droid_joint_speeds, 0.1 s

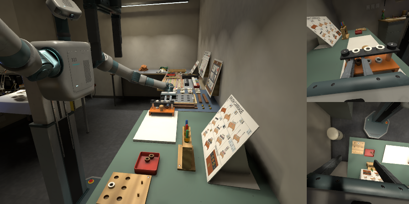R joints 135 58 -101 110 -58 108 -126, 463 -346 512, 0 0 -100, 0 100 0, 128. L joints 33 59 -41 54 137 -94 69, 532 462 80, 3 -93 -36, -100 -4 0, 25. Torso joints 761. Base. Camera 698 -831 528, -20 93 -30, 98 20 -3

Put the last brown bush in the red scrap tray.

[0.00, 0.00, 0.00, 0.00, 0.00, 0.00, 0.00, 0.00, 0.12, -0.03, -0.01, -0.35, -0.05, -0.26, -0.13, 1.00, 0.000, 0.000, 0.000, 0.00]
